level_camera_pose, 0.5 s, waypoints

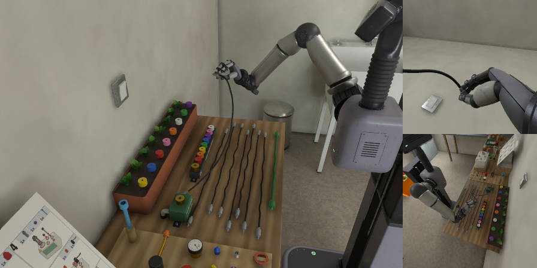R 44 461 1102, -83 3 -55, -5 -100 2, 6, tips 13 26 105, 21 45 105, 7 45 106, -9 36 47. Base. Camera 808, -3 56 83, 100 5 0
R511615526417503445495400502006t500500500i500500500m500500500r500500500 B500500500

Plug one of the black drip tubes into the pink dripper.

R513584498420469449522405523000t502524491i497491496m497487493
